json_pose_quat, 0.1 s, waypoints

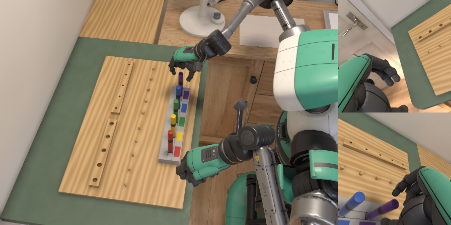R 485 -200 143, 6 -1 -100, 94 -34 6, 27, tips 15 18 125, 15 75 126, 7 44 67, -10 41 60, -22 40 54. L 381 248 280, 0 -1 -100, -99 -15 1, 42, tips 15 -18 124, 23 -75 125, 6 -75 125, -10 -40 66, -21 -39 59. Base. Camera 387 698 1121, 9 -59 -80, -99 -15 0
{"right": {"position": [0.485, -0.200, 0.143], "rotation": [0.021, 0.817, 0.575, 0.020], "gripper": 0.027, "thumb": [0.015, 0.018, 0.125], "index": [0.015, 0.075, 0.126], "middle": [0.007, 0.044, 0.067], "ring": [-0.010, 0.041, 0.060], "little": [-0.022, 0.040, 0.054]}, "left": {"position": [0.381, 0.248, 0.280], "rotation": [0.005, 0.757, -0.653, 0.002], "gripper": 0.042, "thumb": [0.015, -0.018, 0.124], "index": [0.023, -0.075, 0.125], "middle": [0.006, -0.075, 0.125], "ring": [-0.010, -0.040, 0.066], "little": [-0.021, -0.039, 0.059]}, "base": [0.000, 0.000, 0.000]}

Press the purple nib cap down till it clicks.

{"right": {"position": [0.477, -0.189, 0.135], "rotation": [0.020, 0.817, 0.575, 0.021], "gripper": 0.030, "thumb": [0.015, 0.015, 0.125], "index": [0.016, 0.077, 0.126], "middle": [0.006, 0.044, 0.073], "ring": [-0.010, 0.040, 0.063], "little": [-0.022, 0.040, 0.056]}, "left": {"position": [0.381, 0.249, 0.279], "thumb": [0.015, -0.017, 0.124], "little": [-0.021, -0.040, 0.059]}}
